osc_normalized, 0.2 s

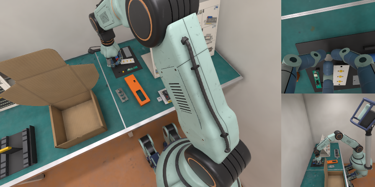R 541 120 47, 0 0 -100, 77 -64 0, 11, tips 0 -13 146, 12 7 146, -12 7 146. Base. Head -25 63. Camera 44 184 613, 41 -19 -89, -42 -91 0

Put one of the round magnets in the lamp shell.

[-0.136, -0.074, 0.068, 0.000, 0.001, 0.007, 1.00, 0.000, 0.000, 0.000, 0.000, 0.000, 0.000, 0.000, 0.000, 0.000, 0.000, 0.000, 0.000, 0.000, 0.000]
